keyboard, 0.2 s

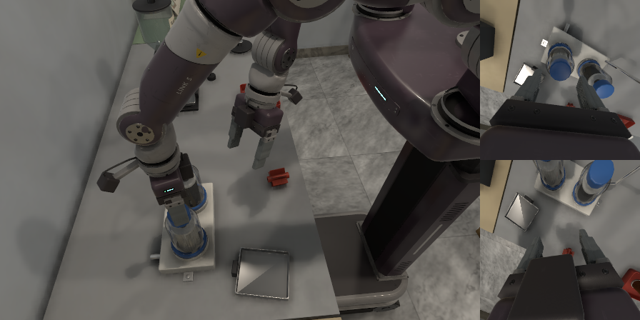R -10 489 445, -26 94 -22, -65 0 76, 74. L -150 497 323, 0 100 0, -34 0 94, 70. Base. Camera 709, -4 76 65, 100 5 0

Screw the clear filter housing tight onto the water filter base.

L> d21 r26 w1
